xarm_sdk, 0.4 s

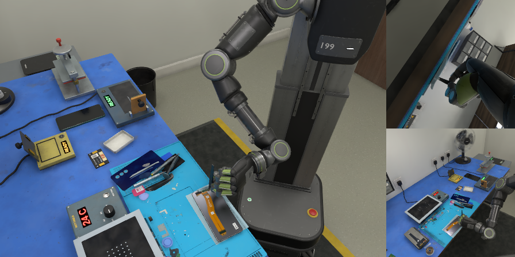R 429 -273 812, 13 -98 -14, 98 12 14, 0, tips 17 42 98, 22 56 96, 7 50 61, -12 48 55, -26 45 51. Camera 934 -178 1502, -70 -19 -69, -26 97 -1
arm.set_servo_cartesian([429.2, -272.6, 811.8, 135.4, 78.6, 52.6])
arm.set_gripper_position(0)
arm.move_thumb(17.4, 41.9, 97.6)
arm.move_index(22.3, 56.2, 96.0)
arm.move_middle(6.9, 50.3, 61.0)
arm.move_ring(-12.3, 48.1, 55.3)
arm.move_little(-26.4, 45.5, 51.1)

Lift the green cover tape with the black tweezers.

arm.set_servo_cartesian([431.0, -273.4, 811.9, 147.9, 78.3, 64.9])
arm.move_thumb(22.5, 58.0, 86.4)
arm.move_index(25.9, 43.1, 85.8)
arm.move_middle(6.9, 50.3, 61.4)
arm.move_ring(-12.4, 48.2, 55.9)
arm.move_little(-26.2, 45.5, 51.6)
